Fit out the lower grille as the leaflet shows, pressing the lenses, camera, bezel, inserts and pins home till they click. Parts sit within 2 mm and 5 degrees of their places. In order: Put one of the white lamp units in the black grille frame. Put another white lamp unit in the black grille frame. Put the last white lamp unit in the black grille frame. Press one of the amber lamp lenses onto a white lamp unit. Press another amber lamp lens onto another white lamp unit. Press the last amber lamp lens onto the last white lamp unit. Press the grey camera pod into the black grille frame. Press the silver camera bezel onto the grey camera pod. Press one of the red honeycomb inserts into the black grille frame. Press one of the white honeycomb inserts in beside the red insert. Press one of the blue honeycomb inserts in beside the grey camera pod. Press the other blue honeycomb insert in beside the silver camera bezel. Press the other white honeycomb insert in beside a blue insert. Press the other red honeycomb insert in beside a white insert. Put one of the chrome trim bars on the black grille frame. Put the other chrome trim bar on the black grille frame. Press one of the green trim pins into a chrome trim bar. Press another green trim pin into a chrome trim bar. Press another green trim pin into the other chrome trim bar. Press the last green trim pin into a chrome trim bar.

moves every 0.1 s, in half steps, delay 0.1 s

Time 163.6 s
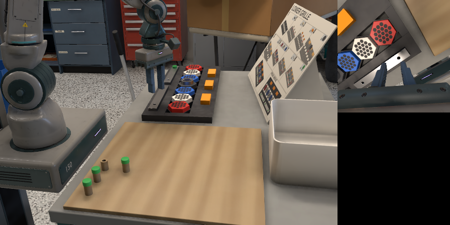C524 R486594502499600500433500426030e422482479

R479496386
R479496386
R480498388
R482498387
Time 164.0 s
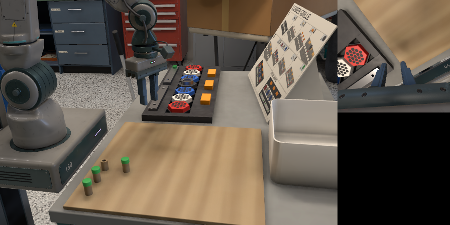C524 R482594478499600501433500426030e414480476

R479498386
R479498386
R479498386
R481498385
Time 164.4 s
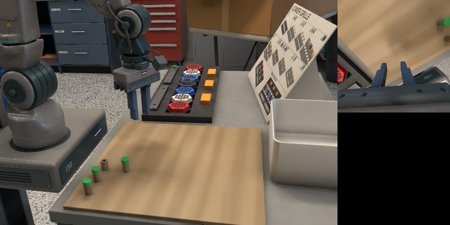C524 R478593454500600501433500426030e412480474

R479498386
R482500387498500498500
R480504392
R484512413
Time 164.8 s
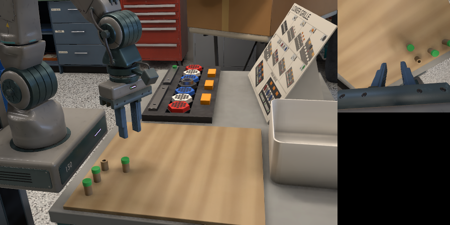C524 R474593430500600500433500426030e415481469

R490522445
R497524474
hold
hold
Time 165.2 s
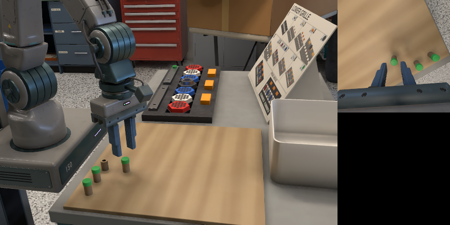C524 R472597420500600500433500426030e421482464

hold
hold
R500512500
R500524500
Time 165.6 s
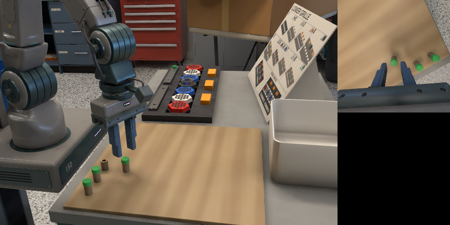C524 R472597420500600500433500426030e421482464

R500528500
R500524500
R498514500
R500506500
